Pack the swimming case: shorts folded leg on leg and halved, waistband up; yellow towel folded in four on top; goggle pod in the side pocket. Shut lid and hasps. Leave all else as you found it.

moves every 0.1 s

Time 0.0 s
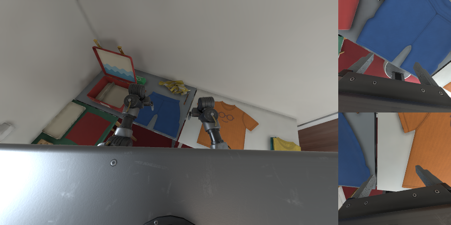C562 R548693337500600500600500497110e559644260 L452685353500600500600500497110e438640278 E501563

hold
E509499
E531496
E563492
E597488
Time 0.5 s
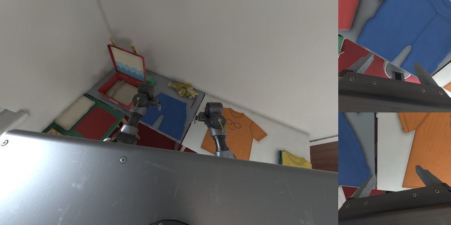C561 R562693327500600500598500482110e562644250 L470685359500600500598500482110e445640286 E510562

E624485
E642483
E646482
E638483
E617485
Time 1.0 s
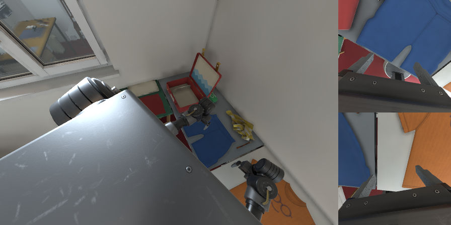C556 R605694260500600500561500421110e554646202 L557686345500600500562500421110e489641307 E552557

E585489
hold
hold
hold
hold
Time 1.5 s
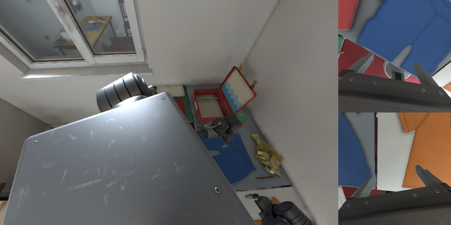C554 R608694234500600500542500409110e544646190 L580686328500600500542500409110e505642306 E565555

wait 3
E497501
E480502
E451505
E416508
E385511
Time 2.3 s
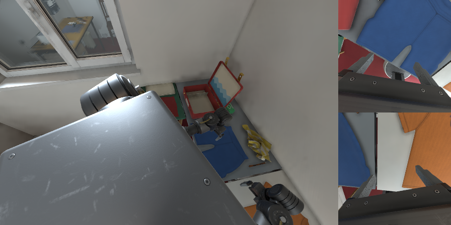C555 R607694252500600500556500417110e551646198 L564686340500600500556500417110e494642307 E556556

E363513
E354514
E358514
E377512
E407509
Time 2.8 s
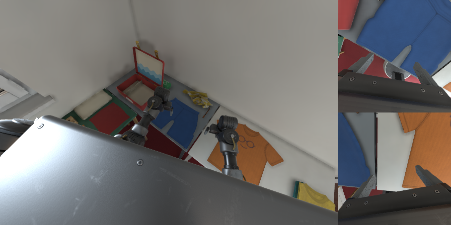C559 R569693322500600500597500475110e563645245 L478685360500600500597500475110e448641289 E514560

E444506
hold
hold
hold
hold
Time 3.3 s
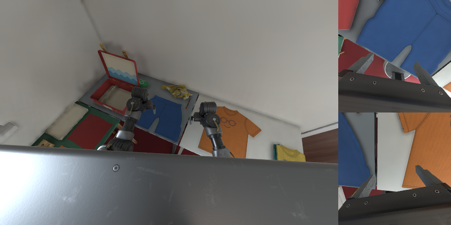C561 R551693335500600500600500494110e560645258 L455685354500600500600500494110e439640279 E503561

hold
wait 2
B497500495
B491500486
B484500474
R501499497 B478501463
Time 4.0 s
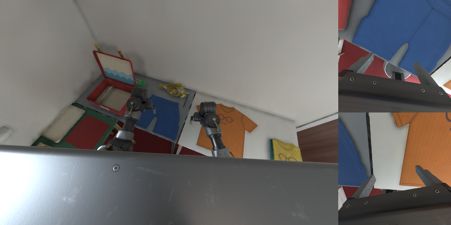C561 R551693334500600500600500494110e560644259 L455685354500600500600500495110e439640278 E503561

L502498498 B472501453
R502499498 B467502446
B462502439
B458503432
L500499498 B455503427
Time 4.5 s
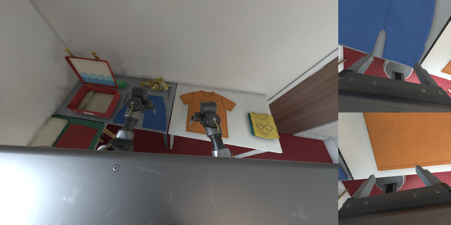C561 R551693334500600500600500494110e559645262 L455685354500600500600500495110e438640279 E503561

L501499499 B451504421
B450504420
R500500499 B449504419
B450504420
B451504421
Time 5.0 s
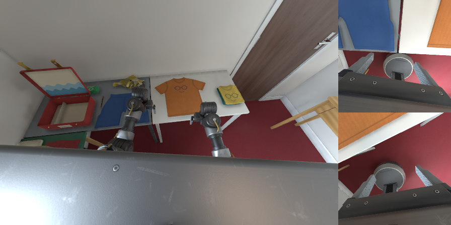C561 R551693335500600500600500494110e559645263 L455685355500600500600500495110e437640280 E503561

B452504423
B455503429
B459503435
B464502441
L498501501 B468502448
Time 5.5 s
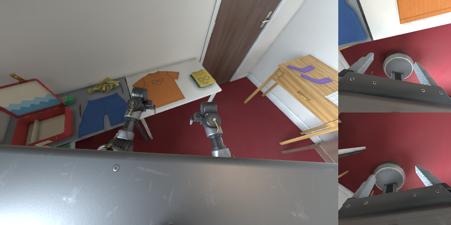C561 R551693335500600500600500494110e559645261 L455685355500600500600500494110e438640280 E503561

B473502458
R499500501 B479501467
B486501478
R498500501 L499501501 B493501488
L498502502 B498501497
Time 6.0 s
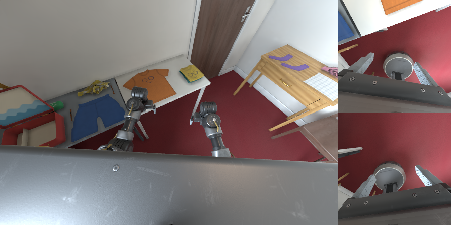C561 R551693335500600500600500494110e560645259 L455685355500600500600500495110e439640280 E503561

B500501505
B501501513
L500499499 B500501522
R499499500 L499499498 B500501531
B500501539
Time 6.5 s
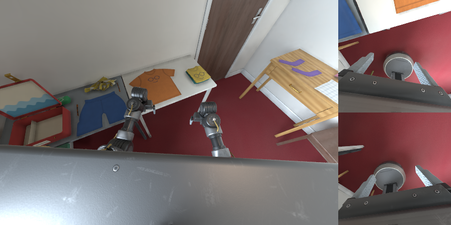C561 R550693335500600500600500494110e560645257 L455685354500600500600500495110e439640280 E503561

B500501547
L499500501 B500501553
B500501560
R499500499 B500501566
L499500499 B499501571
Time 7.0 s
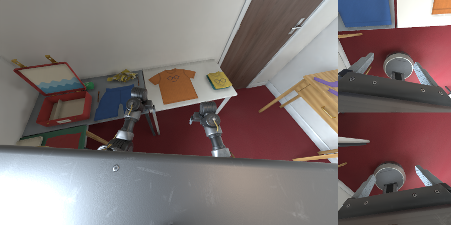C561 R550693335500600500600500494110e561645256 L455685354500600500600500495110e440640280 E503561

B499501576
B500501580
B500501582
B499501584
B499501584
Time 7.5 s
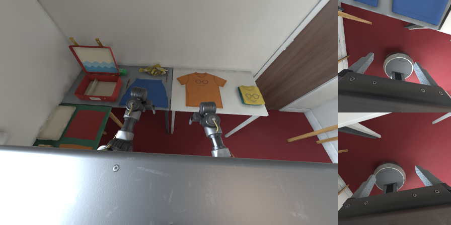C561 R550693335500600500600500494110e561644256 L454685354500600500600500495110e440640280 E503561

B499501585
B499501586
B499501585
B499501582
B499501579
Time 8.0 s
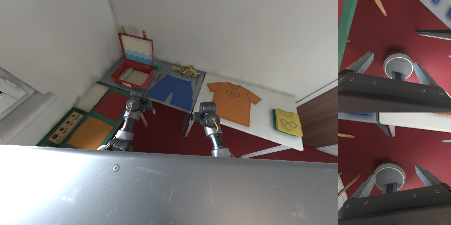C561 R550693335500600500600500494110e561645256 L455685354500600500600500495110e441641280 E503561

B499501576
B499501574
B499501567
B499501562
B499501556
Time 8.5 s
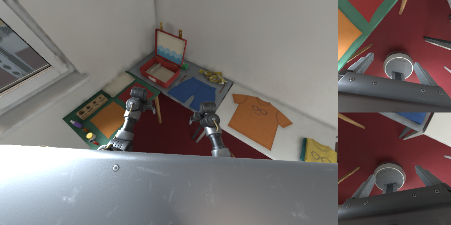C561 R550693335500600500600500494110e561645257 L455685354500600500600500495110e440641280 E503561

B499502549
B499502541
R501500500 L501499500 B499502535
B499502527
R501500500 L501500500 B499502519
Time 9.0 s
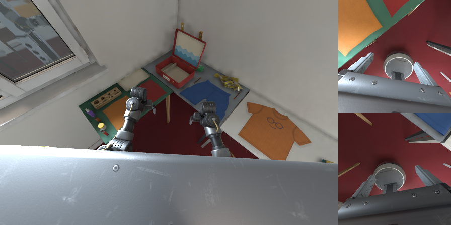C561 R550693335500600500600500494110e560645258 L455685354500600500600500494110e439640279 E503561

L501500500 B500502511
R502500499 L502500500
hold
hold
hold
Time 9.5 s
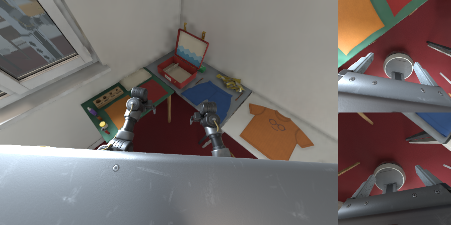C561 R551693335500600500600500494110e560645258 L455685354500600500600500494110e439640279 E503561

R499499500
hold
hold
hold
B500500500
B504500498
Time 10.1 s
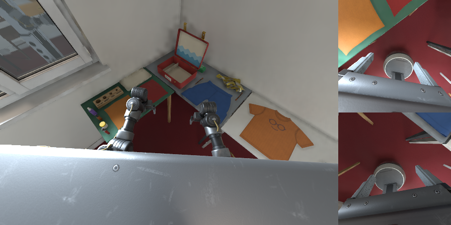C561 R551693335500600500600500494110e560645258 L455685354500600500600500494110e439640279 E503561

B512500495
B523500488
B532499478
R501502503 L501502504 B541498470
B550497466
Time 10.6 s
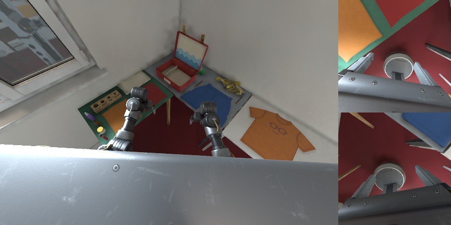C561 R551693335500600500600500494110e561645258 L455685354500600500600500495110e440640279 E503561

B557497465
B562496465
L500501501 B566496464
B570495464
R501501501 B571495466
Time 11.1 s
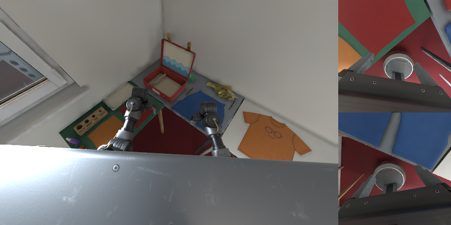C561 R551693335500600500600500494110e561645258 L455685354500600500600500494110e440640279 E503561

B571495469
B570496472
B568496474
B563496476
B559497478
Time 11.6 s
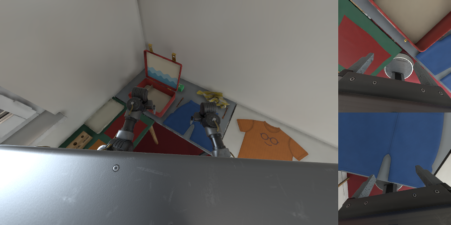C561 R551693335500600500600500494110e560645258 L455685354500600500600500494110e439640278 E503561

R500499499 B552497483
R499499499 B544497486
L499499498 B536498488
B527498493
B518498497
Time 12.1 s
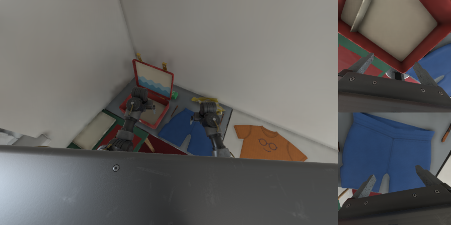C561 R550693334500600500600500494110e560644257 L455685354500600500600500495110e439640278 E503561

hold
hold
hold
L500498498
hold
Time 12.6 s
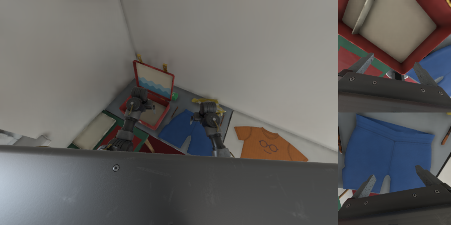C561 R551693335500600500600500494110e560645259 L455685355500600500600500495110e439641280 E503561

hold
hold
hold
hold
hold
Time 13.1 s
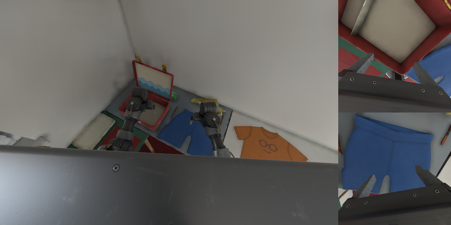C561 R551693335500600500600500494110e560645258 L455685354500600500600500494110e439640279 E503561

hold
B500500499
B500500491
B500500475
R501500499 L501500500 B499500456
